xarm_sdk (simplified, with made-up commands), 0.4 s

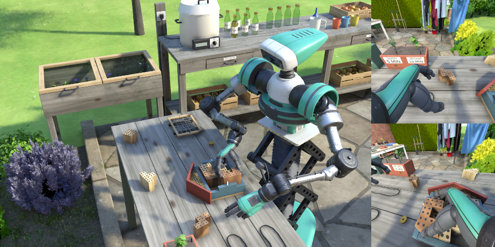R 444 70 104, 19 63 -75, 95 -30 -1, 85, tips 14 -6 124, 24 94 126, 6 95 125, -10 43 56, -22 42 51. L 605 300 147, 1 -58 -81, -100 -1 -1, 73, tips 15 -2 124, 24 -90 125, 6 -91 125, -10 -40 66, -21 -39 60. Base. Camera 1414 1174 1263, -48 -71 -52, -82 57 -4
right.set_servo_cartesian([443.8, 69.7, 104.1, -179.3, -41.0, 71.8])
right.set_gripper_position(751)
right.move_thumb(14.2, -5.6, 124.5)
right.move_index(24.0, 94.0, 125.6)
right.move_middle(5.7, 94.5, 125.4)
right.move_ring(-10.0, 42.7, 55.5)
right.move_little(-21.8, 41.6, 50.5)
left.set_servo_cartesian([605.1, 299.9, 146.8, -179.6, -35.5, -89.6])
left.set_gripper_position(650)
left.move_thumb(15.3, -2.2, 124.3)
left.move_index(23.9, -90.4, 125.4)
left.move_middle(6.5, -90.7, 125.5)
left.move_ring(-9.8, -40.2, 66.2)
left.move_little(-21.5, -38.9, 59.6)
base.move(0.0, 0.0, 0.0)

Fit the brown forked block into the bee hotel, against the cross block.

right.set_servo_cartesian([443.9, 70.5, 81.4, -179.2, -41.0, 71.8])
right.set_gripper_position(619)
right.move_thumb(14.5, 8.6, 126.6)
right.move_index(23.1, 85.5, 126.2)
right.move_middle(5.4, 86.8, 125.4)
right.move_ring(-10.5, 42.2, 55.6)
right.move_little(-21.2, 41.2, 50.9)
left.set_servo_cartesian([604.9, 299.8, 147.0, -179.6, -35.5, -89.6])
left.set_gripper_position(653)
left.move_thumb(15.5, -2.4, 124.3)
left.move_index(23.8, -90.6, 125.4)
left.move_middle(6.4, -90.4, 125.5)
left.move_ring(-9.8, -39.9, 65.6)
left.move_little(-21.3, -38.8, 59.6)
base.move(0.0, 0.1, 0.0)
